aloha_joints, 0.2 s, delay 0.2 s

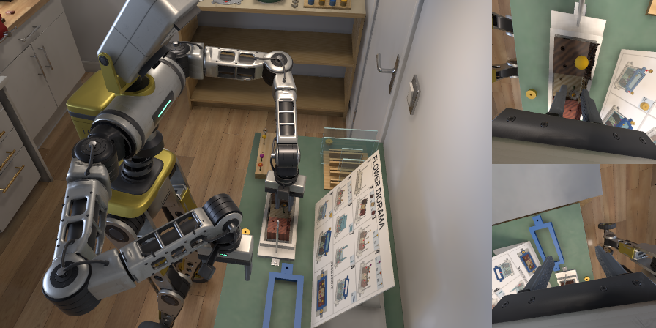R joints 81 70 -75 118 90 -97 129, 378 -299 234, 0 -1 -100, -99 -14 0, 78. L joints 86 18 -108 90 -94 71 -13, 432 42 88, 0 0 -100, 100 6 0, 27. Torso joints 468. Base. Camera 581 -750 1065, -23 67 -71, 95 30 -2
[1.497, 0.314, -1.889, 1.578, -1.647, 1.233, -0.222, 0.24, 1.410, 1.218, -1.312, 2.052, 1.568, -1.696, 2.258, 0.71, 0.468, 0.000, 0.000, 0.000]

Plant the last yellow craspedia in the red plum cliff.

[1.566, 0.372, -1.855, 1.681, -1.607, 1.288, -0.195, 0.24, 1.410, 1.218, -1.312, 2.053, 1.568, -1.697, 2.259, 0.71, 0.468, 0.000, 0.000, 0.000]
